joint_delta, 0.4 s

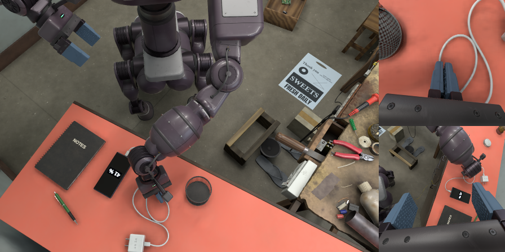R joints -12 113 53 144 -74 36 -21, 466 -172 376, 39 62 -68, 91 -12 41, 94. L joints 88 14 -69 53 34 -76 -94, 808 -43 25, 51 20 -84, 37 -93 -1, 2. Torso joints 156. Camera 938 37 951, -37 4 -93, 12 99 0

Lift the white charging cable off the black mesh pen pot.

R500499500500501500499500 L506486500474501528477520
